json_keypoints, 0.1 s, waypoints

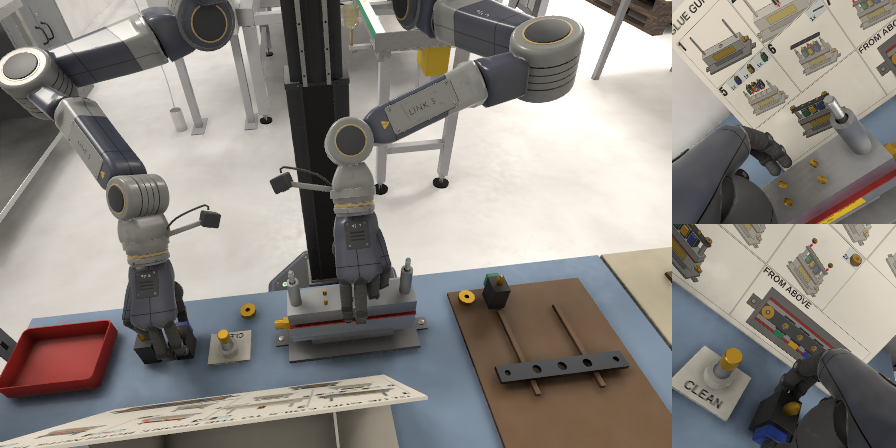R 522 -285 892, 0 1 -100, 100 1 0, 40, tips 15 19 124, 24 74 125, 6 74 125, -10 43 56, -22 42 51. L 532 0 955, 1 0 -100, -100 1 -1, 57, tips 15 -11 125, 24 -82 125, 7 -82 125, -10 -40 66, -21 -39 60. Base. Camera 920 -44 1483, -72 5 -69, 11 99 -4
{"right": {"points": [522.1, -286.9, 1012.1, 492.4, -285.7, 892.0, 552.0, -285.2, 892.1], "thumb": [14.7, 19.0, 124.3], "index": [23.5, 73.7, 125.2], "middle": [6.4, 73.6, 125.0], "ring": [-10.3, 43.1, 56.1], "little": [-21.9, 41.7, 51.0]}, "left": {"points": [530.0, -0.3, 1074.5, 493.3, 0.0, 954.0, 570.1, -0.6, 955.0], "thumb": [15.5, -10.6, 124.5], "index": [23.7, -82.4, 125.5], "middle": [6.7, -82.4, 125.3], "ring": [-9.5, -39.9, 66.3], "little": [-21.0, -38.7, 59.8]}, "base": [0.0, 0.0, 0.000]}

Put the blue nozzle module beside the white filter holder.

{"right": {"points": [521.6, -287.1, 1011.1, 491.8, -285.9, 891.0, 552.1, -285.4, 891.2], "thumb": [14.8, 16.4, 124.3], "index": [23.5, 75.2, 125.2], "middle": [6.4, 75.1, 125.0], "ring": [-9.7, 41.9, 56.2], "little": [-21.3, 40.9, 51.8]}, "left": {"points": [528.9, -0.1, 1066.7, 496.3, -0.5, 946.1, 565.4, -0.6, 947.2], "thumb": [15.4, -14.8, 124.5], "index": [23.7, -77.5, 125.5], "middle": [6.7, -77.4, 125.3], "ring": [-9.6, -39.8, 66.2], "little": [-20.8, -38.6, 59.8]}, "base": [-0.2, -0.1, 0.000]}
